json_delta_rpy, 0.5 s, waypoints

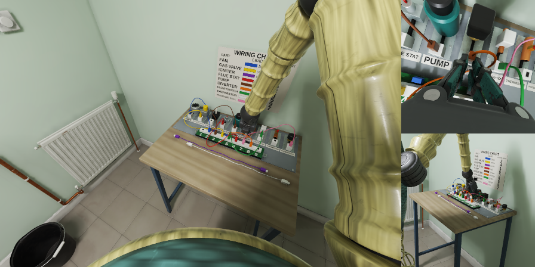R 806 -246 62, 43 -20 -88, -43 -90 -1, 12. Base. Camera 133 2 684, 72 2 -69, 3 -100 0

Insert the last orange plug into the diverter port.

{"arm": {"position": {"x": -0.2, "y": -0.7, "z": -6.8}, "grip": 0.07}}
